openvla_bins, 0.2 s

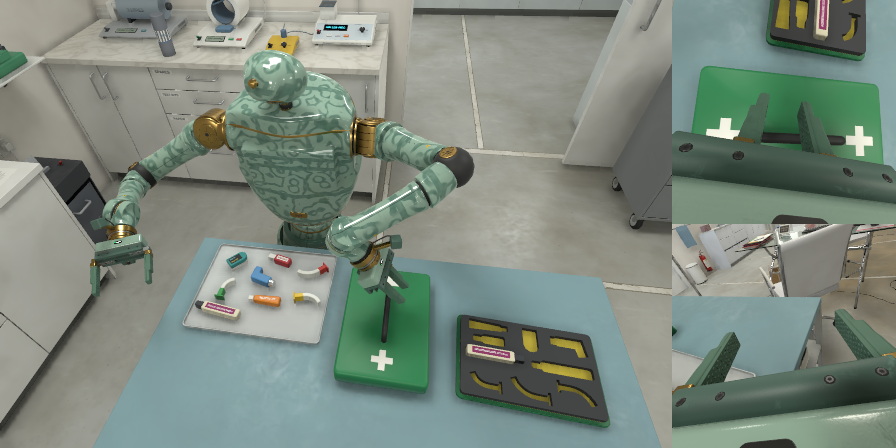R -515 146 963, 27 82 -50, -96 22 -16, 110. L 158 164 968, 66 65 38, -30 69 -66, 34. Base. Camera 931, -4 -70 -72

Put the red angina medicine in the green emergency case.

128 128 128 128 128 128 255 91 113 144 128 130 131 79 128 128 128
